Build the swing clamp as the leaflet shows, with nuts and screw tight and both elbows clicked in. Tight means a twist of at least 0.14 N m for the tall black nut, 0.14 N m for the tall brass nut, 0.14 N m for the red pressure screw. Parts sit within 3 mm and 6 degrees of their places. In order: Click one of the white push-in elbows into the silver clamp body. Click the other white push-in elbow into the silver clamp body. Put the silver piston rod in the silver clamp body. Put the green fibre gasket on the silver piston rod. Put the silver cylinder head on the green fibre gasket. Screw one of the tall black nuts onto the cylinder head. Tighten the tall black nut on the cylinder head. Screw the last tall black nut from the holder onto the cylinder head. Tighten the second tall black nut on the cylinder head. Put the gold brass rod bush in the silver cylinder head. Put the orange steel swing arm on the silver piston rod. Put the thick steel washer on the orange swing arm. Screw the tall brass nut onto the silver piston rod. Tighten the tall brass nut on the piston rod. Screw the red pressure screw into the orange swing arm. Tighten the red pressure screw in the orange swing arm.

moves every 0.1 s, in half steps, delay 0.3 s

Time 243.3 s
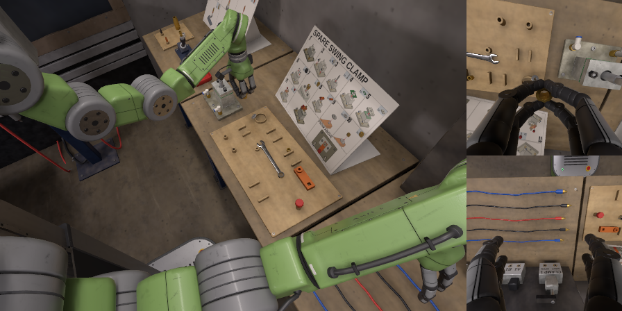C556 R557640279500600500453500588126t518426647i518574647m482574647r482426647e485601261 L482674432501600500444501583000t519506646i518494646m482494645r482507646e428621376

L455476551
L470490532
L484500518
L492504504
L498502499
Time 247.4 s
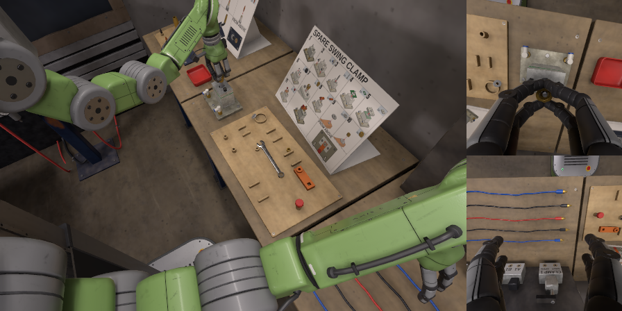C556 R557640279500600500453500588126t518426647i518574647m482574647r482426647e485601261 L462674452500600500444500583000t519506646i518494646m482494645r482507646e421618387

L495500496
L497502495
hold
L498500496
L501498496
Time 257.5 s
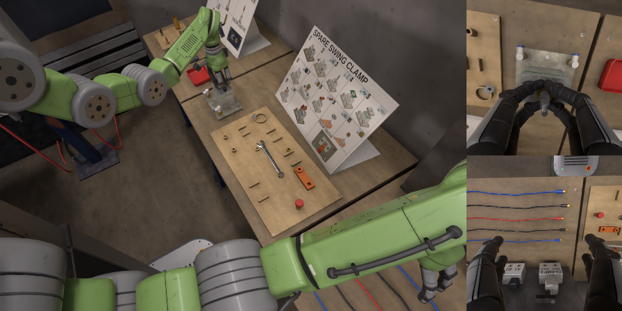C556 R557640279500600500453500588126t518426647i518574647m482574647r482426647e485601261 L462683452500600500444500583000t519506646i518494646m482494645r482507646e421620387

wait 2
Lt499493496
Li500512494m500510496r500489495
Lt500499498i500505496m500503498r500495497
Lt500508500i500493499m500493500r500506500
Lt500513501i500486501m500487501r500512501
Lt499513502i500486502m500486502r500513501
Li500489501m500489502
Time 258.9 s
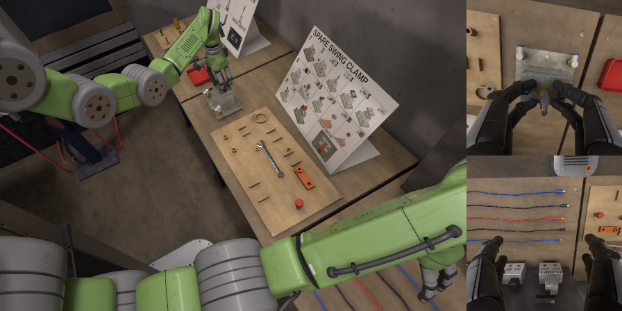C556 R557640279500600500453500588126t518426647i518574647m482574647r482426647e485601261 L462683452500600500444500583025t518520647i518478646m482480646r482520647e421620386

Lr500499500
hold
L497494498
L498472499
L501448496500502500500
L508424486500506500500
L520422468500514500500t500503500i500496500m500497500r500503500
L542454437500530500500t500508500i500492500m500492500r500508500
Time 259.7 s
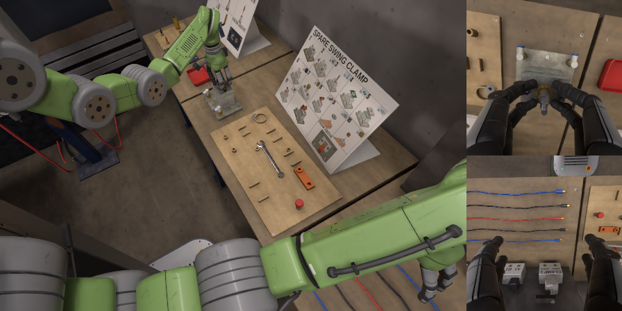C556 R557640279500600500453500588126t518426647i518574647m482574647r482426647e485601261 L461681452500600500444500583022t518519647i518481646m482481647r482519646e421620386

L561496406499544502500
L571520390499552502500
L574524390499554502500
L572526392500554500500
L572526392498552499500
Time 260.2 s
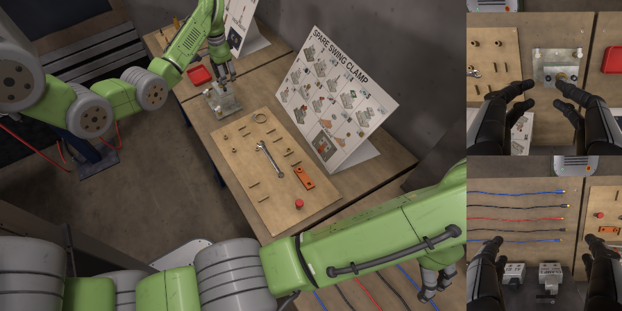C556 R557640279500600500453500588126t518426647i518574647m482574647r482426647e485601261 L469669441500600501461499592035t518526647i518475646m482475647r482525647e423619380

L570526392498552499500
L570526392498552499500
L570526392498552499500
L571524393498552499500
L571526393498552499500
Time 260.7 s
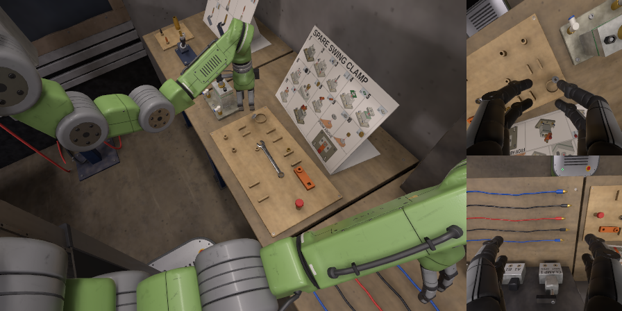C556 R557640279500600500453500588126t518426647i518574647m482574647r482426647e485601261 L489676413500600501507499600038t518527647i518473647m482473647r482527647e428624366

L571526393498552499500
L571524393500552497500
L573524394500552497500
L571524393500552497500
L569524396498552499500
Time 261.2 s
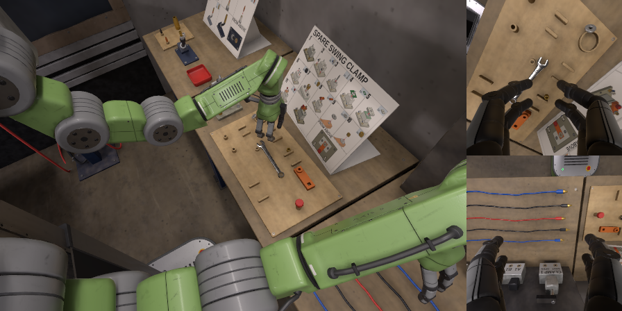C556 R557640279500600500453500588126t518426647i518574647m482574647r482426647e485601261 L508683386499600500552501586038t518527647i518473647m482473647r482527647e437624356

L562520409498546499500
L552516424500538497500
L534516448500526497500
L519514469500516497500
L507510488
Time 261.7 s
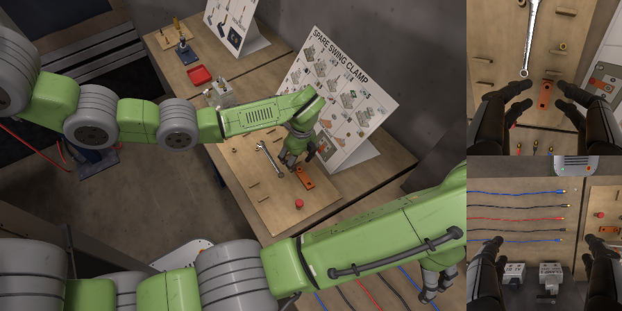C556 R557640279500600500453500588126t518426647i518574647m482574647r482426647e485601261 L526690360499600500584501554038t518527647i518473647m482473647r482527647e451618347

L501506498
L496504502
hold
hold
hold
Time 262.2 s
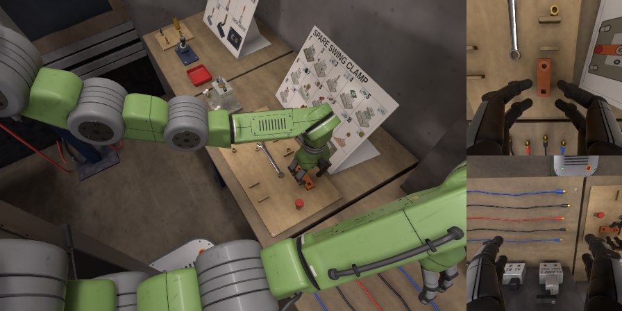C556 R557640279500600500453500588126t518426647i518574647m482574647r482426647e485601261 L532693351500600500591500542038t518527647i518473647m482473647r482527647e457613344

hold
hold
hold
L495498503
L493498505
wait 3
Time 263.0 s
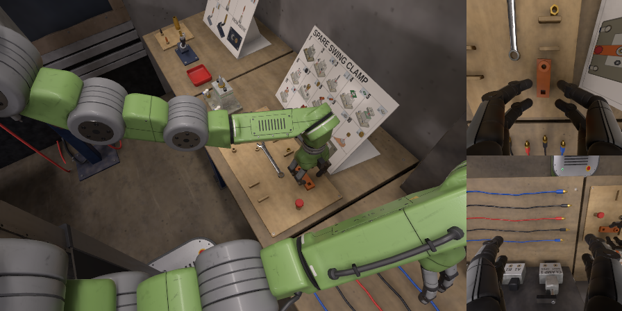C556 R557640279500600500453500588126t518426647i518574647m482574647r482426647e485601261 L532694352500600500590500543038t518527647i518473647m482473647r482527647e456613344

L494512501
L493528502
L493536502
L494532501
L494528501
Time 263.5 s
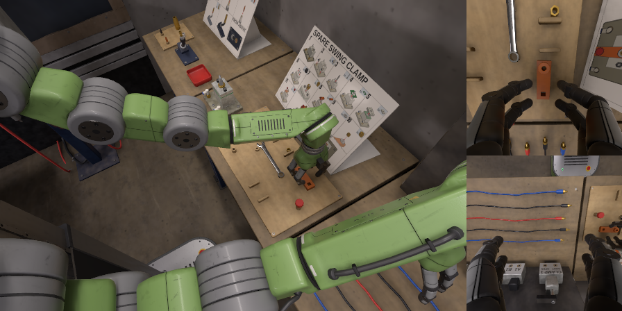C556 R557640279500600500453500588126t518426647i518574647m482574647r482426647e485601261 L531697352500600500590500543038t518527647i518473647m482473647r482527647e457613344

L494522501
L496512502
L496504502
hold
L496498499
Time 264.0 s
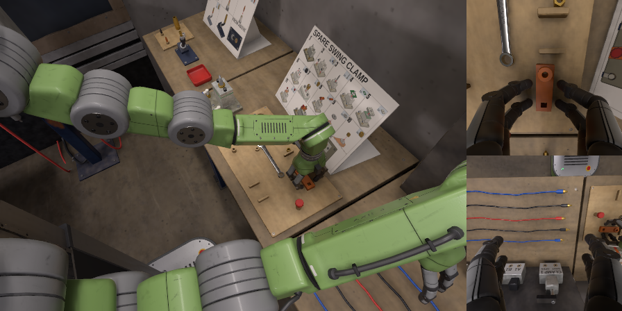C556 R557640279500600500453500588126t518426647i518574647m482574647r482426647e485601261 L531703353500600500590500543038t518527647i518473647m482473647r482527647e459611344

hold
Lt500495500i500505500m500505500r500495500
hold
Lt500494500i500505500m500505500r500495500
Lt500495500i500505500m500505500r500495500
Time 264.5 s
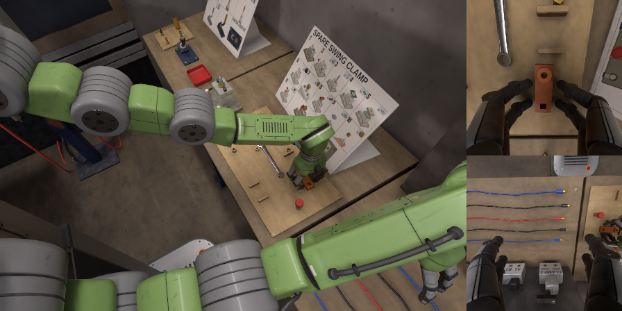C556 R557640279500600500453500588126t518426647i518574647m482574647r482426647e485601261 L531704353500600500590500543038t518527647i518473647m482473647r482527647e461609345

Lt500495500i500505500m500505500r500495500
Lt500497500i500500499m500501500r500495500
L494498501t500496499i500505499m500505499r500496499
Lt500490496i500514495m500514495r500488495
Lt500485493i500523491m500523490r500480491
Lt500483493i500525490m500525490r500478490
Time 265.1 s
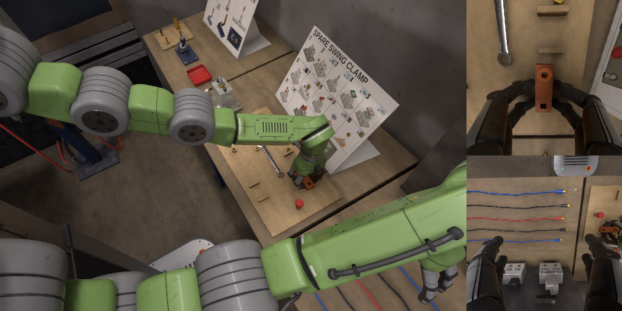C556 R557640279500600500453500588126t518426647i518574647m482574647r482426647e485601261 L531704353500600500590500543025t518519647i518478647m482478647r482519647e461609345

Li500524490m500524490
Lt500484494
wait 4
L493494499
hold
hold
hold
L496470502
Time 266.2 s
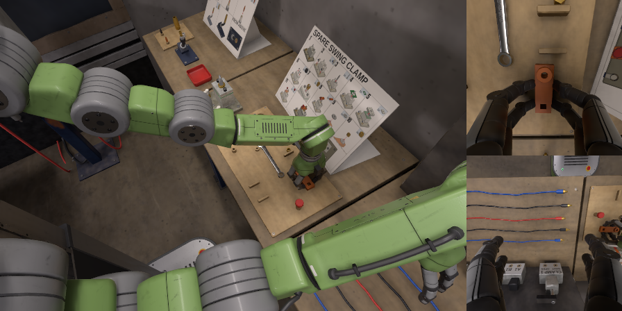C556 R557640279500600500453500588126t518426647i518574647m482574647r482426647e485601261 L531704352500600500590500543022t518518646i518480646m482480646r482518646e460610345

L492446507
L479426524500490500500
L460422545500480500500
L442436571500466500500
L428456591499458502500
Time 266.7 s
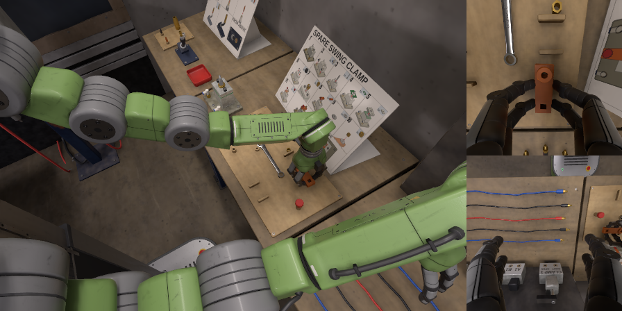C556 R558640279500600500453500588126t518426647i518574647m482574647r482426647e485601261 L530698353500600500590500543022t518518646i518480646m482480646r482518646e456614344

L420470602499452502500
L421470604499452502500
L421472604500452503500
L421470604500452503500
L420470602500450503500
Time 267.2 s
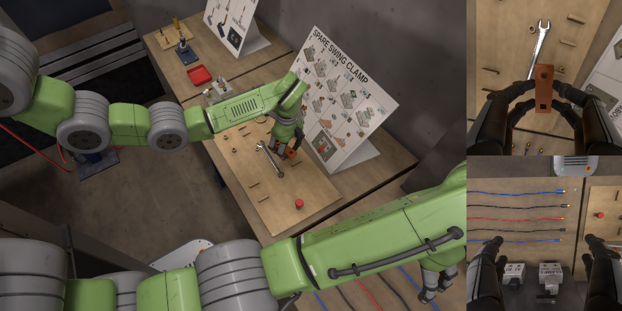C556 R557640279500600500453500588126t518426647i518574647m482574647r482426647e485601261 L515685373501600500571499570022t518518646i518480646m482480646r482518646e441623351

L420470602502452501500
L421470604502452501500
L421472604500452503500
L421470604499452502500
L421470604500452503500
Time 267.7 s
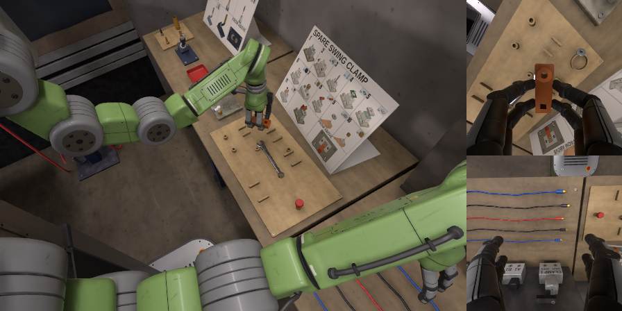C556 R557640279500600500453500588126t518426647i518574647m482574647r482426647e485601261 L495678399501600500537500593022t518518646i518480646m482480646r482518646e429626359

L421468604502450501500
L421470601502452501500
L422470599500452500500
L423470598502454501500
L432472587502458501500
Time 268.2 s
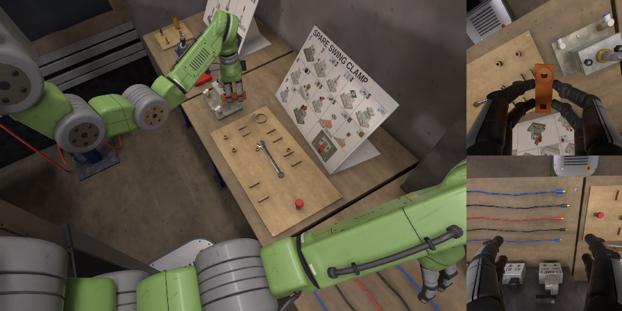C556 R557640279500600500453500588126t518426647i518574647m482574647r482426647e485601261 L475671425501600500494500600022t518518646i518480646m482480646r482518646e423624369

L443478570502466501500
L461492546502476501500
L476504527502486501500
L490510510
L496506502
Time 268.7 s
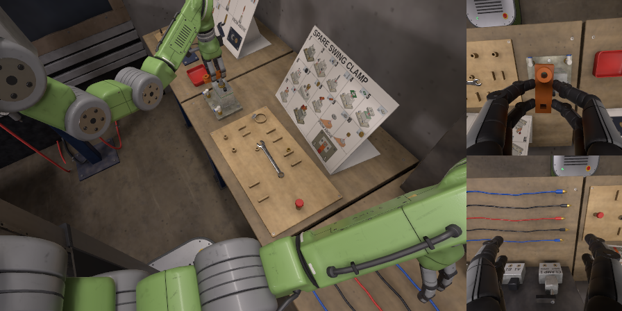C556 R557640279500600500453500588126t518426647i518574647m482574647r482426647e485601261 L458665447500600500459500591022t518518646i518480646m482480646r482518646e419619382

L500502497500500500500
hold
hold
hold
hold
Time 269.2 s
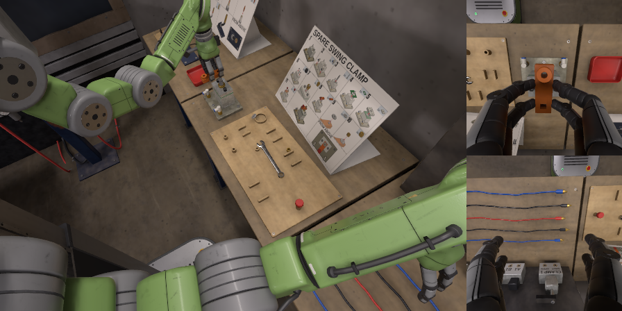C556 R557640279500600500453500588126t518426647i518574647m482574647r482426647e485601261 L457668450500600500456500590022t518518646i518480646m482480646r482518646e418619384

hold
hold
L501496496
L502498494
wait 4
L496500499499500502500
L496506499
L496508499
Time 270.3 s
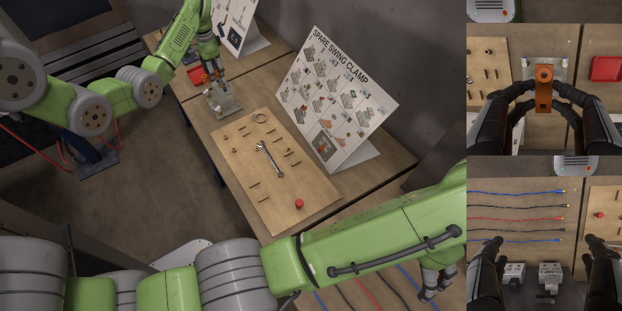C556 R557640279500600500453500588126t518426647i518574647m482574647r482426647e485601261 L457668450500600500456500590022t518518646i518480646m482480646r482518646e418619384

L498508499
L498506499
L498508499
L498508496
L498508496
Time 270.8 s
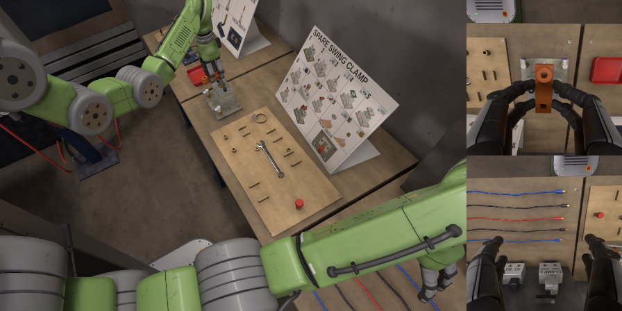C556 R557640279500600500453500588126t518426647i518574647m482574647r482426647e485601261 L457671450499600499456500590022t518518646i518480646m482480646r482518646e418619384

L500508497
L498508499
L498510499
L498496499
Lt500484493m500523491r500479492
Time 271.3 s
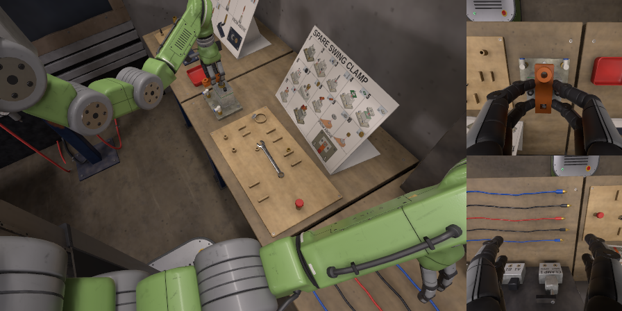C556 R557640279500600500453500588126t518426647i518574647m482574647r482426647e485601261 L457673450499600499456500590022t518518646i518480646m482480646r482518646e418620384

hold
hold
hold
hold
hold
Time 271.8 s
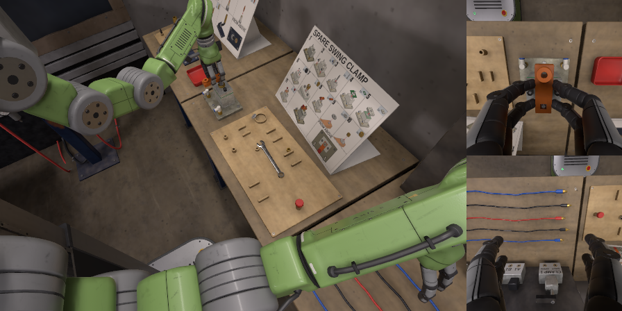C556 R557640279500600500453500588126t518426647i518574647m482574647r482426647e485601261 L457673450499600499456501590022t518518646i518480646m482480646r482518646e418620384

hold
hold
hold
hold
hold
L498496496
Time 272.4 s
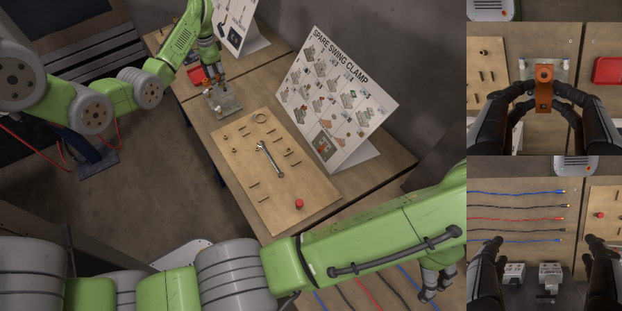C556 R557640279500600500453500588126t518426647i518574647m482574647r482426647e485601261 L457673450499600499456500590022t518518646i518480646m482480646r482518646e418620384

hold
L498496496
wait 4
L500496497
hold
hold
L498496499
hold
hold
L498496499
L496496499
hold
L495498496
hold
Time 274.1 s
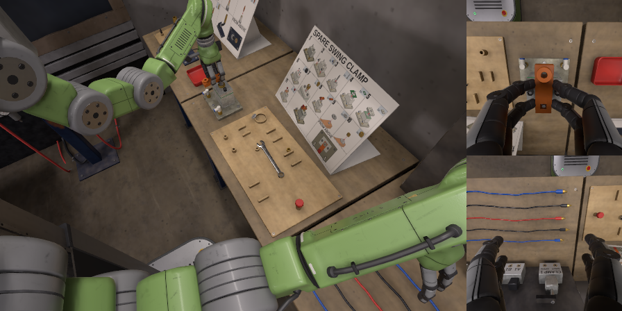C556 R557640279500600500453500588126t518426647i518574647m482574647r482426647e485601261 L457673450499600499456500590022t518518646i518480646m482480646r482518646e418620384

L499496494
L499496494
L499496494
L501496496
hold
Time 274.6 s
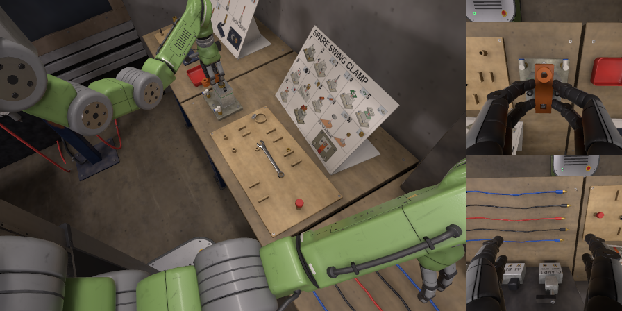C556 R557640279500600500453500588126t518426647i518574647m482574647r482426647e485601261 L456673450499600499456500590022t518518646i518480646m482480646r482518646e418620384

L501496498
L501496498
L502496501
L498496499
L496496499
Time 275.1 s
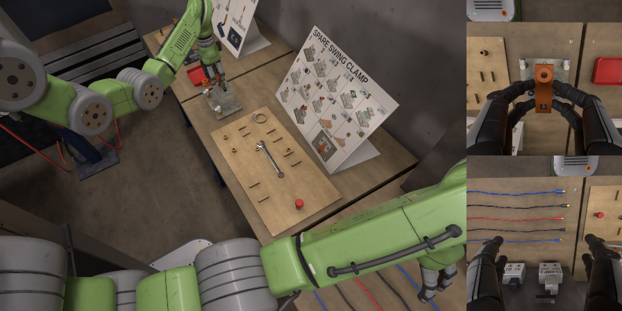C556 R557640279500600500453500588126t518426647i518574647m482574647r482426647e485601261 L457673450499600499456500590022t518518646i518480646m482480646r482518646e418620384

L495498496
hold
hold
hold
hold
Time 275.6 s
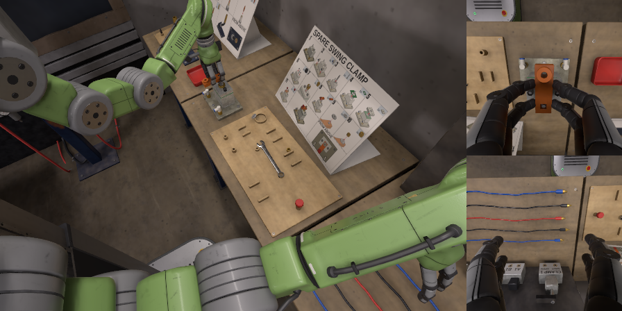C556 R557640279500600500453500588126t518426647i518574647m482574647r482426647e485601261 L457673450499600499456500590022t518518646i518480646m482480646r482518646e418620384

L498502499
L498506499
L498508496
L498506496
L500506497
L498504499
hold
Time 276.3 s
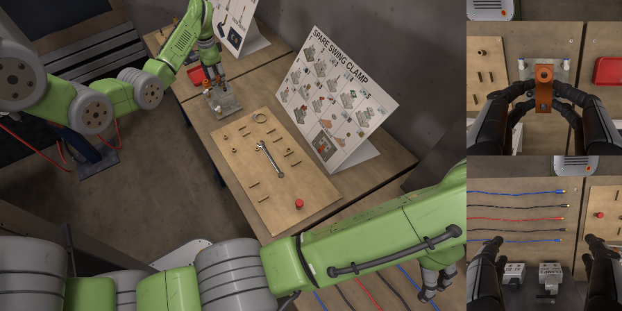C556 R557640279500600500453500588126t518426647i518574647m482574647r482426647e485601261 L457675450499600499456500590022t518518646i518480646m482480646r482518646e418621384

hold
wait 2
Lt500492497i500512496m500512496r500489496
Lt500501500i500501500m500501500r500499500
Li500499500m500499500r500501500
Lt500501500i500498500m500499500r500501500
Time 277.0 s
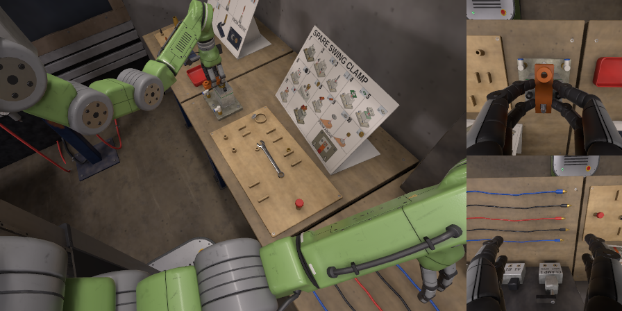C556 R557640279500600500453500588126t518426647i518574647m482574647r482426647e485601261 L457676450499600499456500590022t518518646i518480646m482480646r482518646e418621384

L500500497t500501500i500498500m500498500r500502500
Lt500502500i500498500m500498500r500502500
Lt500506500i500496500m500495500r500505500
Lt500505500i500497500m500497500
Lt500503500
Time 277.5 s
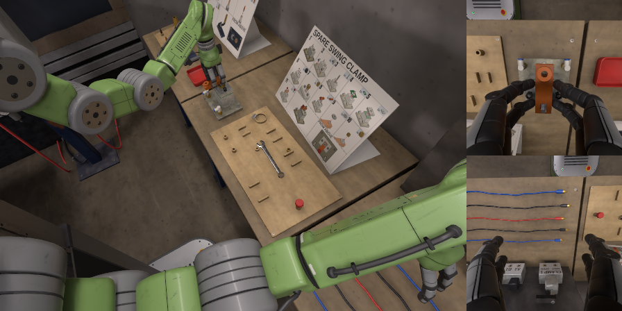C556 R557640279500600500453500588126t518426647i518574647m482574647r482426647e485601261 L457676450499600499456500590028t518521647i518477647m482477646r482521646e418621384

hold
L497484498t500494500i500505500m500505500r500496500
L497460498
L504438495498490499500t500494500i500505500m500505500r500496500
L514428488494474498500t500494500i500505500m500505500r500496500
L527450475491452495500t500495498i500507498m500506498r500494498
